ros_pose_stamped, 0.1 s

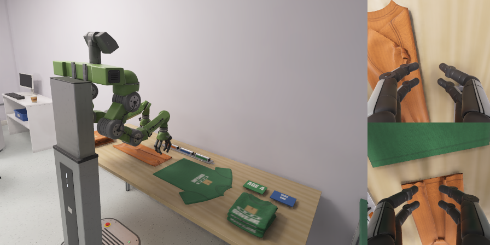R 418 -168 81, 0 0 -100, -99 17 0, 40, tips 18 -28 146, 18 28 146, -18 28 146, -18 -28 147. L 536 134 86, 0 1 -100, 99 -15 0, 40, tips 19 28 146, 18 -28 147, -18 -28 147, -18 27 147. Base. Camera -661 -1125 733, 77 57 -29, 60 -79 6
right_pose: {position: {x: 0.4177, y: -0.1684, z: 0.0813}, orientation: {x: -0.646, y: 0.763, z: 0.000, w: 0.000}}
right_gripper: {position: 0.0403}
right_thumb: {thumb_x: 0.0182, thumb_y: -0.0282, thumb_z: 0.1465}
right_index: {index_x: 0.0184, index_y: 0.0281, index_z: 0.1463}
right_middle: {middle_x: -0.0184, middle_y: 0.0280, middle_z: 0.1465}
right_ring: {ring_x: -0.0184, ring_y: -0.0282, ring_z: 0.1465}
left_pose: {position: {x: 0.5365, y: 0.1344, z: 0.0860}, orientation: {x: -0.758, y: -0.652, z: -0.002, w: 0.002}}
left_gripper: {position: 0.0398}
left_thumb: {thumb_x: 0.0186, thumb_y: 0.0282, thumb_z: 0.1464}
left_index: {index_x: 0.0184, index_y: -0.0276, index_z: 0.1466}
left_middle: {middle_x: -0.0184, middle_y: -0.0280, middle_z: 0.1465}
left_ring: {ring_x: -0.0184, ring_y: 0.0274, ring_z: 0.1468}
base: {forward: 0.0000, left: 0.0000, turn_left: 0.000}

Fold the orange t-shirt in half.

right_pose: {position: {x: 0.4044, y: -0.1693, z: 0.0827}, orientation: {x: -0.605, y: 0.796, z: 0.000, w: 0.000}}
right_gripper: {position: 0.0400}
right_thumb: {thumb_x: 0.0182, thumb_y: -0.0287, thumb_z: 0.1463}
right_index: {index_x: 0.0184, index_y: 0.0278, index_z: 0.1463}
right_middle: {middle_x: -0.0184, middle_y: 0.0279, middle_z: 0.1465}
right_ring: {ring_x: -0.0184, ring_y: -0.0281, ring_z: 0.1466}
left_pose: {position: {x: 0.5349, y: 0.1147, z: 0.0892}, orientation: {x: -0.789, y: -0.615, z: -0.002, w: 0.000}}
left_gripper: {position: 0.0402}
left_thumb: {thumb_x: 0.0185, thumb_y: 0.0284, thumb_z: 0.1464}
left_index: {index_x: 0.0184, index_y: -0.0279, index_z: 0.1467}
left_middle: {middle_x: -0.0184, middle_y: -0.0283, middle_z: 0.1466}
left_ring: {ring_x: -0.0184, ring_y: 0.0278, ring_z: 0.1468}
base: {forward: -0.0002, left: -0.0002, turn_left: 0.000}
